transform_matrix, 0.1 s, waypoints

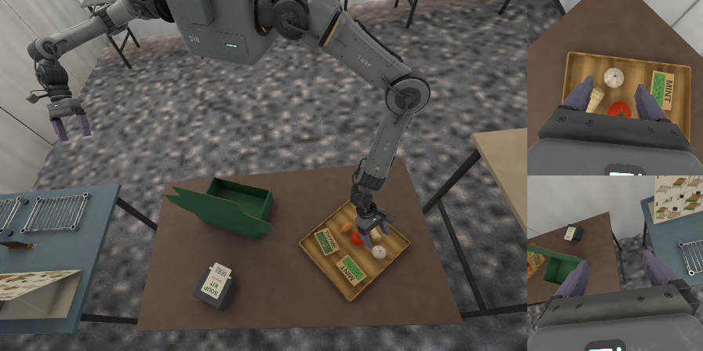R 455 -454 489, 58 39 -71, 45 -89 -13, 94. L 253 631 104, 29 50 -82, 87 -50 0, 75. Base. Camera 656 518 1107, -41 -34 -84, -44 89 -14
right matrix: 0.679 0.445 0.583 0.455 0.243 -0.886 0.394 -0.454 0.693 -0.126 -0.710 0.489; gripper: 0.094
left matrix: 0.407 0.867 0.287 0.253 0.711 -0.498 0.496 0.631 0.574 0.002 -0.819 0.104; gripper: 0.075
base: 0.000 0.000 0.000

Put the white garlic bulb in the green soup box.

right matrix: 0.679 0.446 0.583 0.455 0.243 -0.886 0.395 -0.454 0.693 -0.127 -0.710 0.489
left matrix: 0.390 0.880 0.272 0.263 0.717 -0.475 0.510 0.645 0.578 -0.005 -0.816 0.091
